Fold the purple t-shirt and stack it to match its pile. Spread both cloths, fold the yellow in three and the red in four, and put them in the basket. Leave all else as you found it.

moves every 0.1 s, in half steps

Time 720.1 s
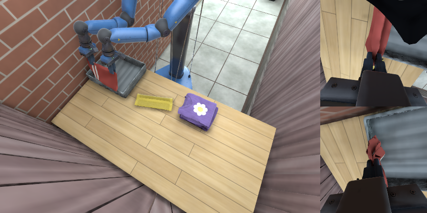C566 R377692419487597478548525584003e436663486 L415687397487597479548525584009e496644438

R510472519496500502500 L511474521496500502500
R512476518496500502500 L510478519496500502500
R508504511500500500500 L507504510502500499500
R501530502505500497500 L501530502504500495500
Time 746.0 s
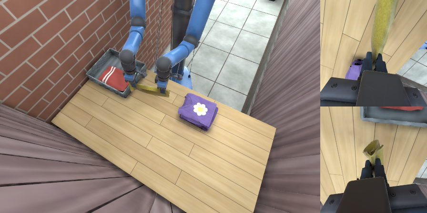C566 R448698379498600492526508596010e457655462 L493698367498600493526507596011e538665434

R462498559496506502500 L460498551496506502494
R462498559498506501500 L460498551496506502494
R463498558496506502500 L461496550498506501500
R463498558496506502500 L462496548498506501500
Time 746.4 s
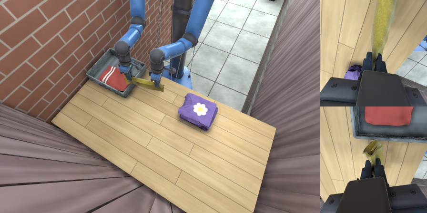C566 R440697392497599489530511595010e456662474 L484698378497600491530510595011e537667439

R465498557496506502500 L462498548496506502500
R463498558498506501500 L460498549496506502500
R463498558498506501500 L460498549496506502500
R463498558496506502500 L461498550496506502500
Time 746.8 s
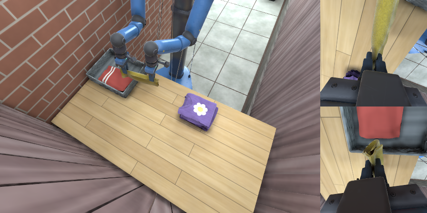C566 R433697404496599488534513593010e455666485 L477698388495599489533512593011e536667444

R463498558496506502500 L461498550496508502500
R463498558496506502500 L461498550496508500500
R465498557496506502500 L462496548496506500500
R465498557496506502500 L462496548496506502500
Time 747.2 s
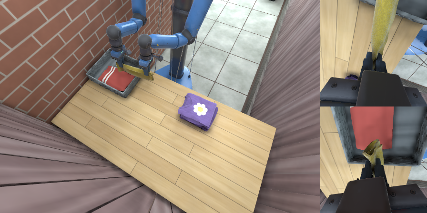C566 R424697418495599485538516591010e455669496 L467697400494599486538515591011e534668447

R463498558496506502500 L460498549496506502500
R463498558497506504500 L461498550498506501500
R462500557497506504500 L461500550498506501500
R462502557 L461502550496506502500
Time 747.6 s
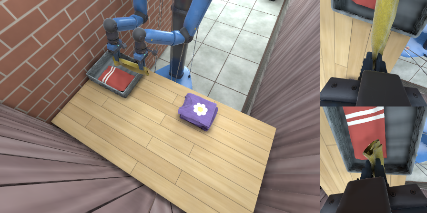C566 R416697431492598483542519589010e457671505 L459697411493599484542517589011e532667450

R465502557496504502500 L463502549496506502500
R466502559496506502500 L463502549496504502500
R465502557497506504500 L461502550496504502500
R464504556497506504500 L462502552496506502500
